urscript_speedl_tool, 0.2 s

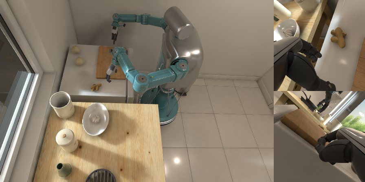R -89 1222 1332, -7 88 -46, -13 -47 -87, 0, tips 32 78 95, 28 106 124, 5 40 64. L -66 1114 840, 12 98 19, 54 -22 81, 70, tips 15 -4 125, 21 -89 125, 4 -89 125. Camera 2086, 9 84 54, 99 -11 0

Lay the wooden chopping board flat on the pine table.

speedl(in_tool([0.000, 0.000, 0.000, 0.00, 0.00, 0.00]), a=5) # right
rq_move(255) # right
set_thumb([0.000, 0.000, 0.000]) # right
set_index([0.000, 0.000, 0.000]) # right
set_middle([0.000, 0.000, 0.000]) # right
speedl(in_tool([0.055, 0.137, 0.159, -0.05, 0.02, -0.15]), a=5) # left
rq_move(69) # left
set_thumb([0.000, 0.000, 0.000]) # left
set_index([0.000, 0.000, 0.000]) # left
set_middle([0.000, 0.000, 0.000]) # left
